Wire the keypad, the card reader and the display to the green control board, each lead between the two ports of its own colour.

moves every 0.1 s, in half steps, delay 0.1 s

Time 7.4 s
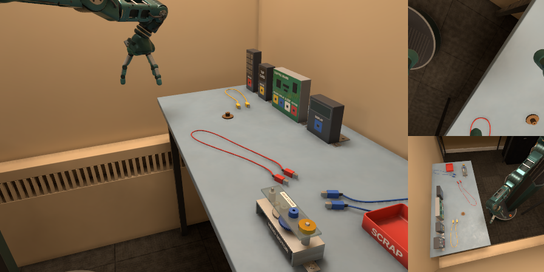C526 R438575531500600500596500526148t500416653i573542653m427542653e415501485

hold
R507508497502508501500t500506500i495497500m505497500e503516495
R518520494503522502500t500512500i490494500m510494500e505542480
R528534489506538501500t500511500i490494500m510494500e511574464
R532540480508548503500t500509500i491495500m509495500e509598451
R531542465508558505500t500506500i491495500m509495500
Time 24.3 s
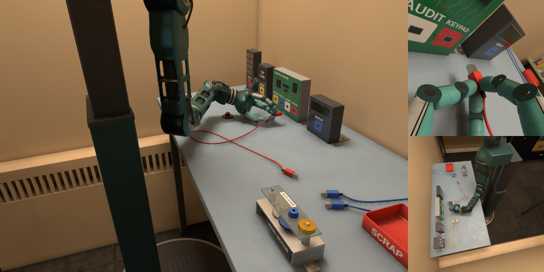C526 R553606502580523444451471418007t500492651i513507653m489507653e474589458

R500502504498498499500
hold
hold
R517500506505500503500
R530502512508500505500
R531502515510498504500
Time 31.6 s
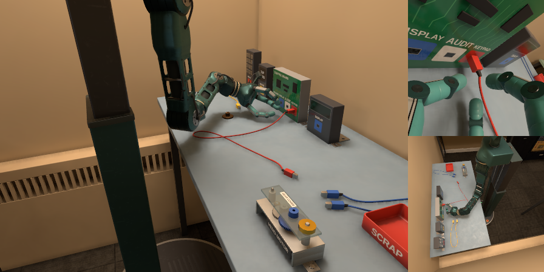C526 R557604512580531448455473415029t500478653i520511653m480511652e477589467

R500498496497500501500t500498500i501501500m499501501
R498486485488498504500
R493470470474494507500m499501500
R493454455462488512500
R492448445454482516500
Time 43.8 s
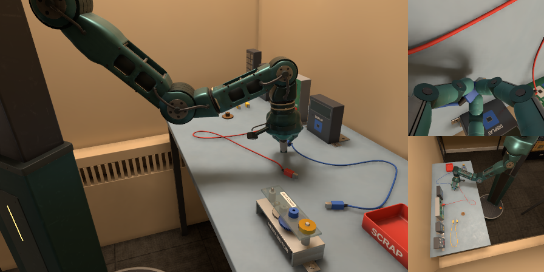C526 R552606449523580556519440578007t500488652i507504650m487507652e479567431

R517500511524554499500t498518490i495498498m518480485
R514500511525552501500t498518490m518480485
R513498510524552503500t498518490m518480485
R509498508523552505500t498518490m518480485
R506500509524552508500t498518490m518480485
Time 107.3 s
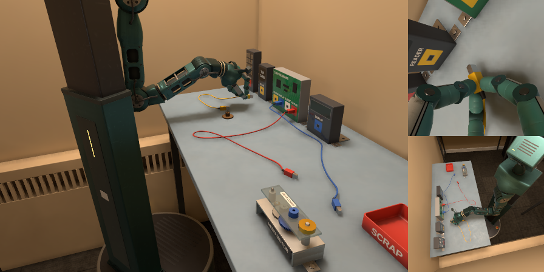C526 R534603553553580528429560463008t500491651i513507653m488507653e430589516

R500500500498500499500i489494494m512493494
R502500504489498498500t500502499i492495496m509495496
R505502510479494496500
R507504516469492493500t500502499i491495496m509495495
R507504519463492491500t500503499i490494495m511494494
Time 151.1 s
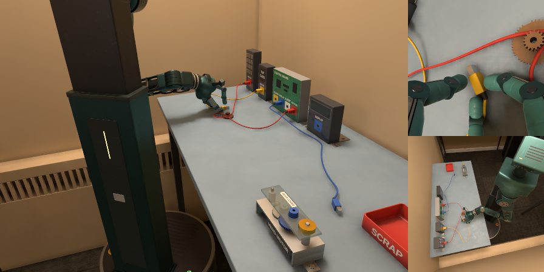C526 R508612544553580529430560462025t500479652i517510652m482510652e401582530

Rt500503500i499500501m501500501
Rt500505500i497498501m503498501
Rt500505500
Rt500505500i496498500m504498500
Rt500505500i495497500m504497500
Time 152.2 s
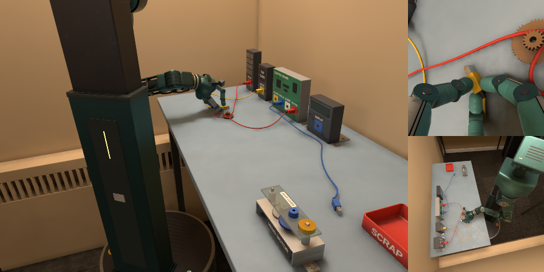C526 R508612544553580529430560462011t500487652i513507653m488507653e400582530

R500496500
R500488500
R502476501
R502466501
R500464500
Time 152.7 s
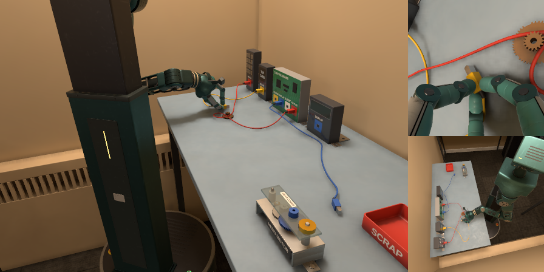C526 R508609544553580529430560462008t500491651i512507653m488507653e401582530

R500468500
R500482500
hold
R500500500
hold
R501500498497500501500
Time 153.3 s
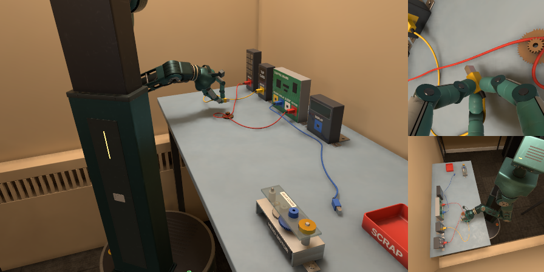C526 R508603544553580529430560462008t500491651i512507653m488507653e402582530

R511502497489498498500
R521502497478496493500
R531502496470494488500
R538502496464494487500
R544502497457494485500
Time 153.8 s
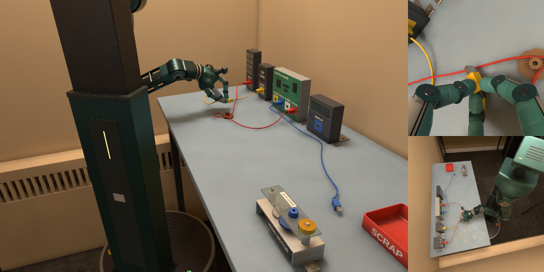C526 R513604542557581516434556450008t500491651i512507653m488507653e405584527

R549498497451494484500
R552498497450494483500
R552498497447494483500
R549500497447496483500
R548500499447496483500
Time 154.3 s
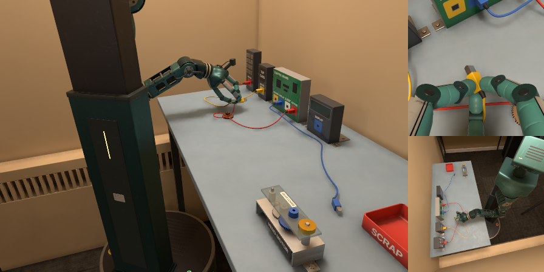C526 R528603540569570481445533423008t500491651i512507653m488507653e418587520

R548502499448496484500
R548504499448496484500
R548508499448498484500
R548512499448498484500
R543512499452496486500
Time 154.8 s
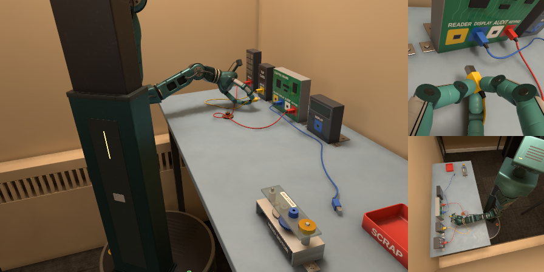C526 R541604539578545455450501414008t500491651i512507653m488507653e429589522

R537514497455496489500
R531512500463498491500
R523510500469498493500
R518506502480498495500
R512506500485498498500
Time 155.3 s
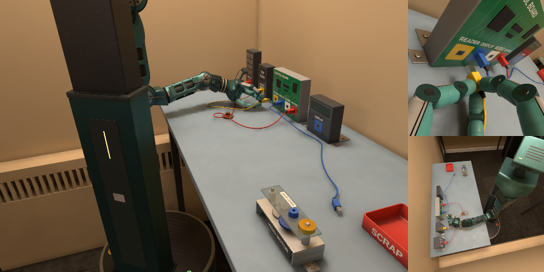C526 R549606539581523446451478416008t500491651i512507653m488507653e434589525

hold
R503502499
R500500500
hold
R500500500
R507500504503502499500
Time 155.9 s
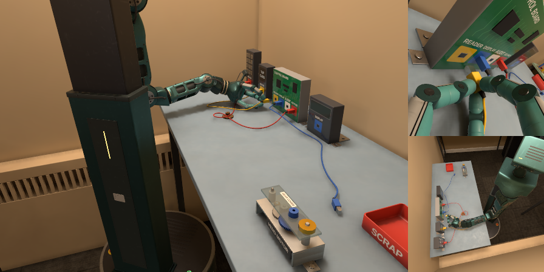C526 R550607539582521446451475416008t500491651i512507653m488507653e435589525

R515498507504504500500
R518498509
R517500506502500501500
R514500504
R512500503
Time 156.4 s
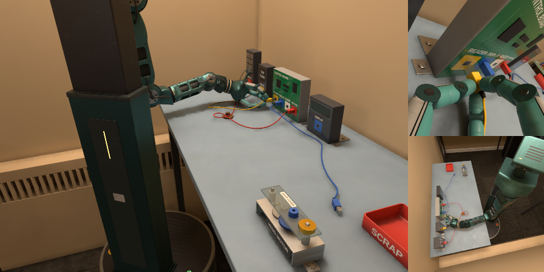C526 R553607541581522445450477417008t500491651i512507653m488507653e439589527

R512498503
R510498504
R506500501
hold
hold
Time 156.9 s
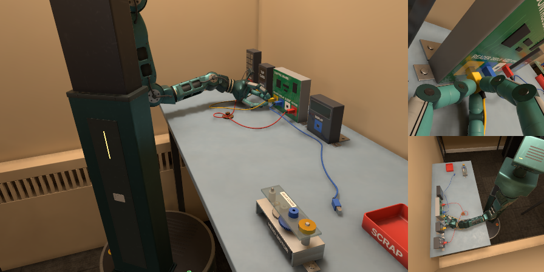C526 R555607541581522445450477417008t500491651i512507653m488507653e441589528

R503498502
hold
R508498503502500501500
R511498502504500505500
R512498503
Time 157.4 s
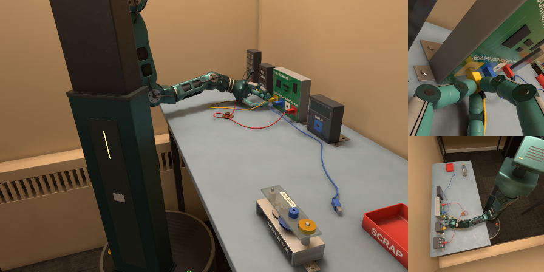C526 R556606541580524446450477416008t500491651i512507653m488507653e442589528

hold
R508498503
R508498503500500500500
hold
hold
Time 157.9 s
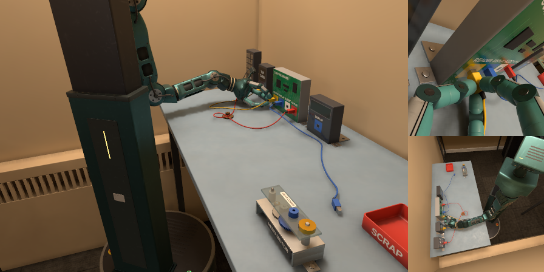C526 R556606542580526445450477417008t500491651i512507653m487507653e443589529

R506500501
R504500500t500499500i495497497m505497497
R503500499t500493501i501500499m500500499
R501498498t500490502i505503500m496502500
R493500496499498502500t500490502i505503500m495503500
R484500495500498504500t500495501
R476502492499498506500m496502500
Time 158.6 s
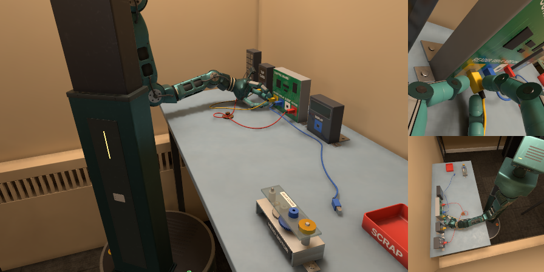C526 R555606541580527446451476416022t500480653i517510652m484509652e441589528

R475500491499498506500t500504500i497499500m501499501
R479500492499498506500t500506500i496498500m503498500
R489500495501498506500t500506500i496497500m504498500
R494500499501498503500t500506500i496497500m505497500
Rt500506500i496497500
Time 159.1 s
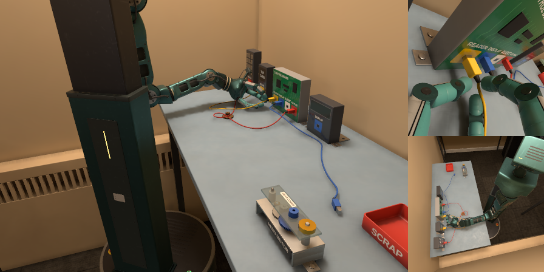C526 R551607540580530448454474415012t500487653i513507653m486508653e437589526

Rt500506500i495497500m505497500
Rt500506500i495497500m506497500
Rt500506500i495497500m506496499
Rt500506500i499499500m507496499
R511500502t500506499m508496498
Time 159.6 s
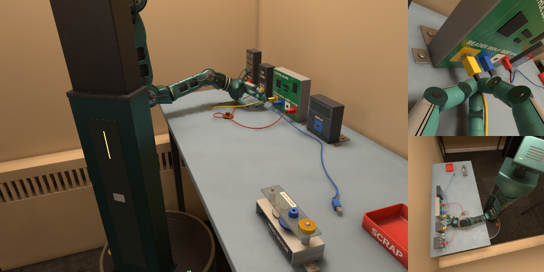C526 R550607540580530447454474415002t500494654i509505654m490506654e437589526

R520500505m508495498
R524498510t500507497i491495496m509495495
R523500512t500511494i485491493m515492491
R528496512t500513492i481489489m519489487
R530498512
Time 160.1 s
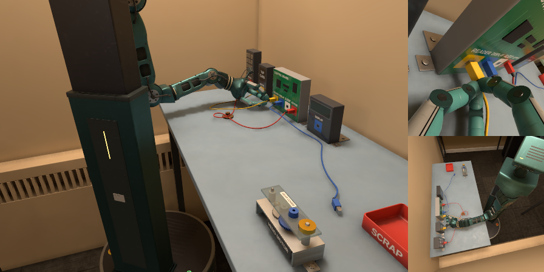C526 R554606541579530447454473415000t500498653i509505654m491505655e441589528

R530498509
R531498507
R526498507
R520498505t500512493
R512498503t500506495i488493492m513493491
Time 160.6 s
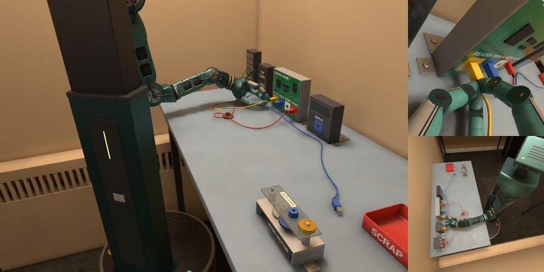C526 R554606541579530446453473416000t500498653i508505653m491505654e442589528

R507498500t500501498i492495496m508495495
R504500498t500491500i501501499m499501498
R501500498t500485500i507504499m493504498
R498498499t500480501i510506499m488507498
R492498502t500484501i509505500m487507499
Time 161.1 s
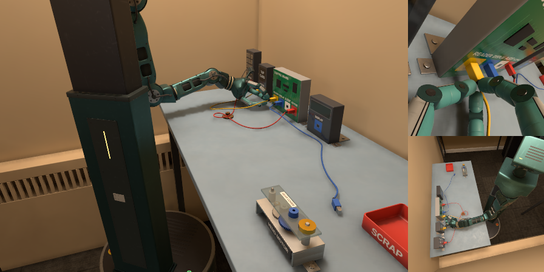C526 R554606541580530447454474415015t500484652i514508652m486508652e441589528

R483496508t500493500m489506499
R477492514t500499500m496502500
R475488517m501499501
R477490518m503498501
R485494512m503498501
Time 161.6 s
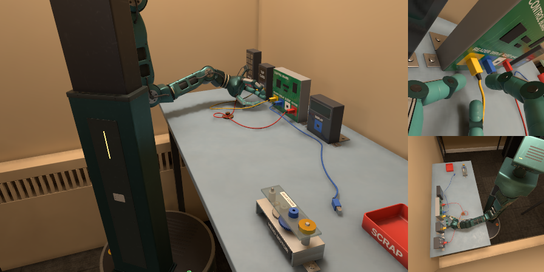C526 R549604545580530448454474415030t500477652i519511653m479512652e438589527

hold
hold
hold
R485490490499498497500t500498500i502501500m499501500
R467480482499494494500
R449472475498492492500
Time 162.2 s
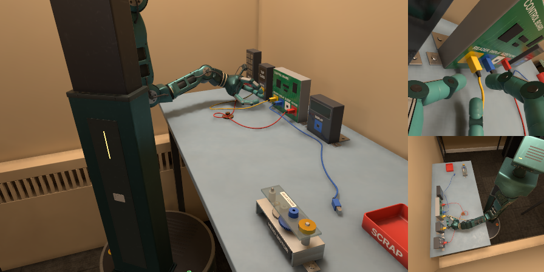C526 R546603544581529448455474415030t500477652i520512653m480512653e434589524

R443468474496490491500
R447470476497490493500
R454474479497492493500
R467480484
R478486491498498496500
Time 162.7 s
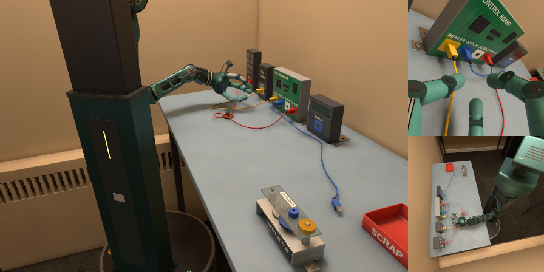C526 R534596539586523454460475412032t500476652i521512653m479512653e421588517

R489492495
R497498498
hold
hold
hold
hold
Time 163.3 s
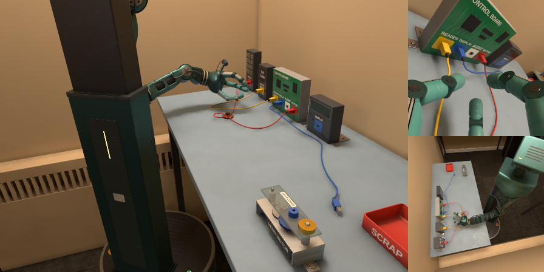C526 R531594538587521455460475412032t500476652i521512653m479512653e418587514

B500500496
B500500487
B500500477
R501500498 B500500467
B500500459
B500500451
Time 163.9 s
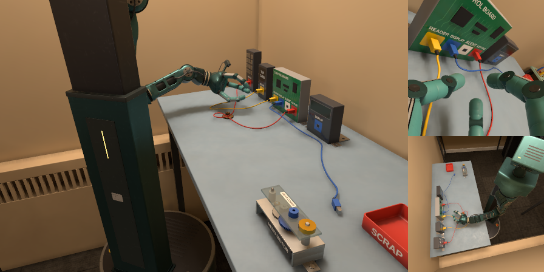C526 R532594532584521450455475414032t500476652i521512653m479512653e418587515

B500500444
B500500436
B500500430
B500500425
R499500497 B500500422
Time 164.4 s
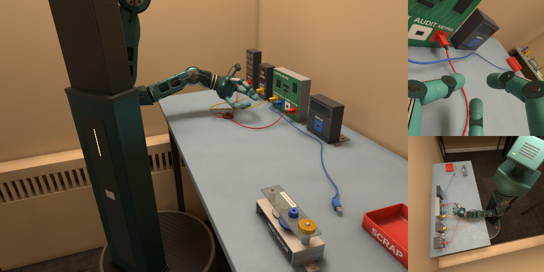C526 R535594506570521431436475427032t500476652i521512653m479512653e421587518

B500500418
B500500416
B500500414
B500500415
B500500416
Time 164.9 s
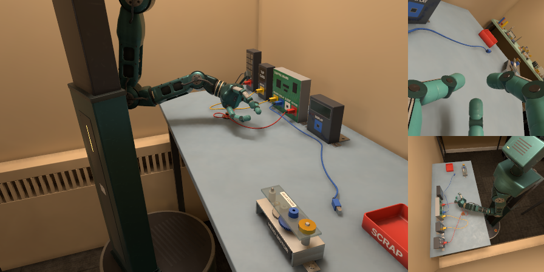C526 R530594474546521414417475450032t500476652i521512653m479512653e424587519

B500500418
B500500421
B500500426
B500500432
R502500501 B500500438
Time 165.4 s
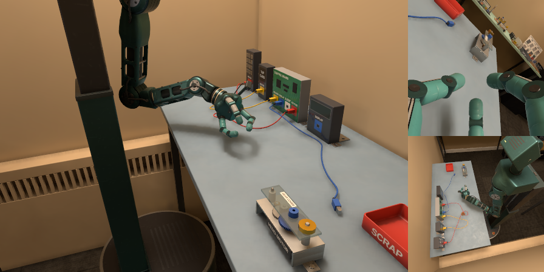C526 R517594446520521404407475475032t500476652i521512653m479512653e428587520

B500500445
B500500452
B500500460
B500500469
B500500479
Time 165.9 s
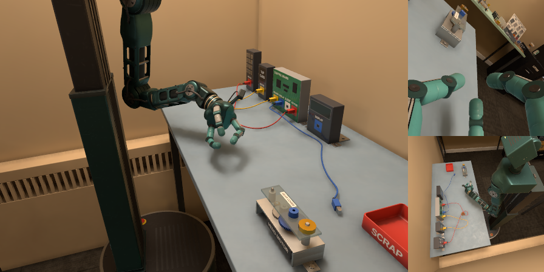C526 R505594431502521402404475492032t500476652i521512653m479512653e431587520

R501500503 B500500489
hold
hold
hold
R519504493504496490500 B500500500
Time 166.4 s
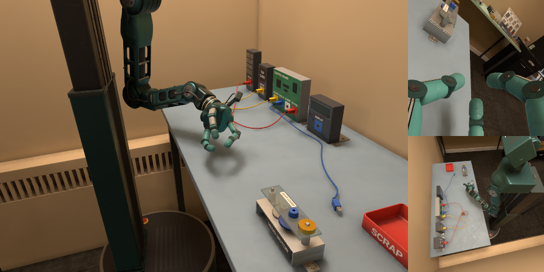C526 R503594429499521402403475495032t500476652i521512653m479512653e431587520

R538508484508492479500
R557506481511486471500
R570502482511480467500
R579494486511474464500
R582488485509474459500
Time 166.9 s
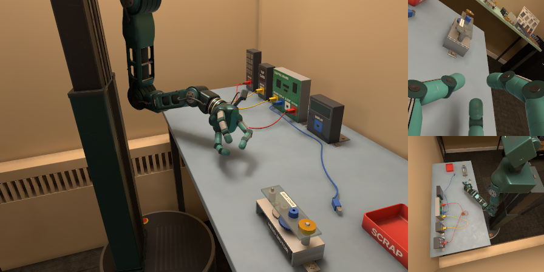C526 R516595426516527405402497483032t500476652i521512653m479512653e438588516

R574484476510484450500
R565488460514496443500
R558502449522510443500
R558514444529518443500
R574510454530516444500
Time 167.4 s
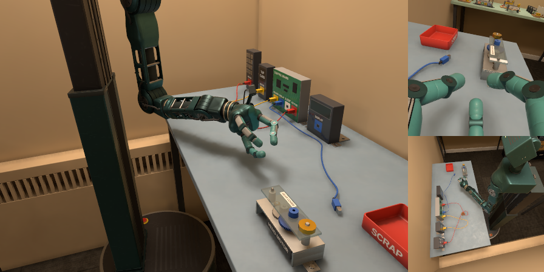C526 R533593417533526409410539479032t500476652i521512653m479512653e448589509

R588496465528510444500
R594480474525508445500
R590470473524510447500
R572478465530516455500
R551496456539522468500
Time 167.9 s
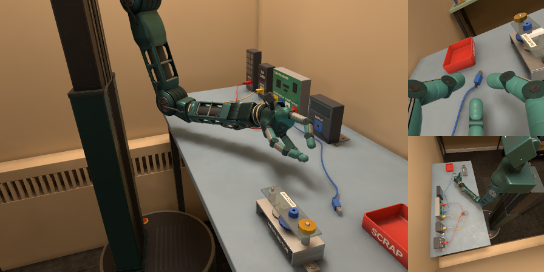C526 R555591407537530412440580503032t500476652i521512653m479512653e468586495

R532520456547526482500
R520540461550526491500
R516548467553522495500
R514544473553518495500
R514532478548514495500
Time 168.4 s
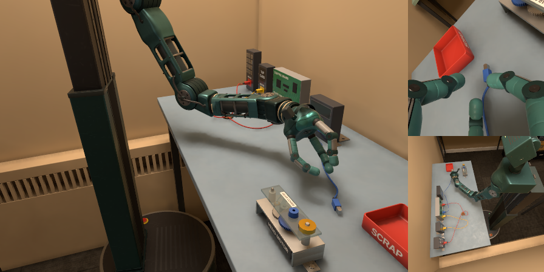C526 R563599396525562425461577551032t500476652i521512653m479512653e488575483

R513520482539512494500
R510510487529510495500
R507506493521508497500
R504502498511504497500
hold
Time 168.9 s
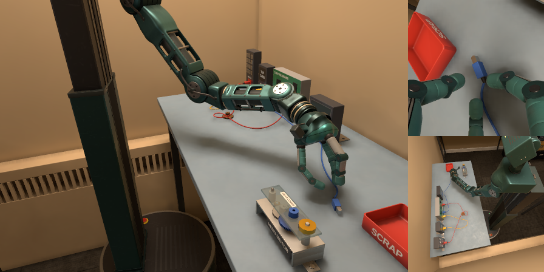C526 R566604393522580444470561574032t500476652i521512653m479512653e494569477

hold
R502510485500502500500t500502500i498499500m501499500
R507522469500504500500t500503499i496498498m504498498
R507528469500504500500t500506498i492495497m508495497
R504530482t500501500i498499500m502499500
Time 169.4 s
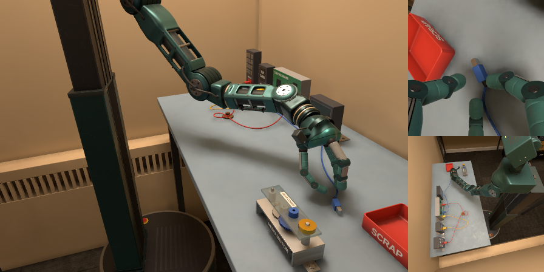C526 R566606390521580444472560575029t500477652i519511652m480511652e496566474

R500526493t500503499i496498499m503498499
R498518499t500498502i504502502m496502502
R499510502t500498501
hold
hold
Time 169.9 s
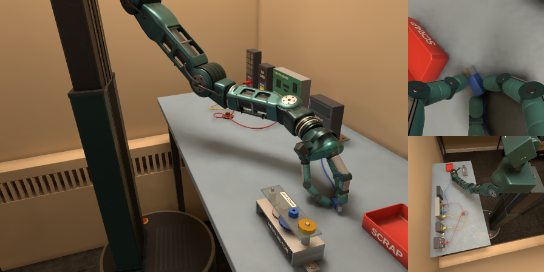C526 R567611388521580443472560575025t500478652i518510652m482510652e498563472

Rt500503500i498499500m502499500
Rt500505500i496498500m504498500
Rt500505500
Rt500505500i496498500m504498500
Rt500505500i496498500m504498500
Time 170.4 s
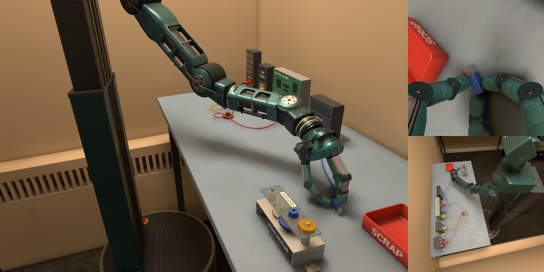C526 R567612388521580444472560575019t500482652i515509652m485509652e498563472

Rt500505500i496498500m504498500
Rt500505500i500500499m502499500
Rt500502499i496498498m504498498
Rt500506497i491495496m508495496
Rm509495496
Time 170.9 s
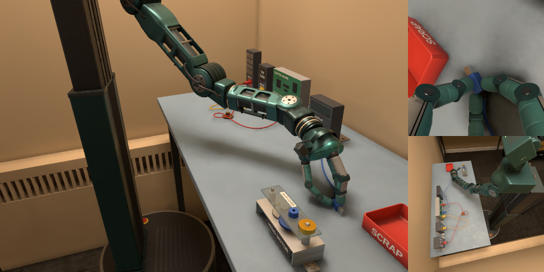C526 R567611388521580443472560575013t500487653i514508653m487508653e498563472

hold
R500496500i492495496
R501488498m508495496
R501476498
R500466500t500503498i491495495m509495495
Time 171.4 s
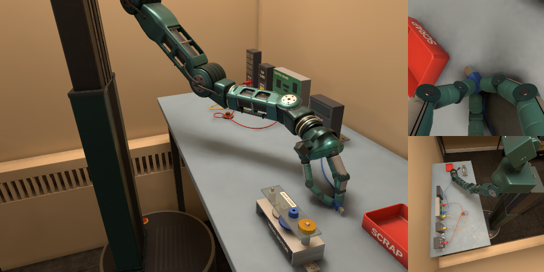C526 R567611388521580444472560575009t500491651i513507653m488507653e498564472

R499464502
R499468502
R500482500i491495495
Ri490494495
Rt500503499m510494495
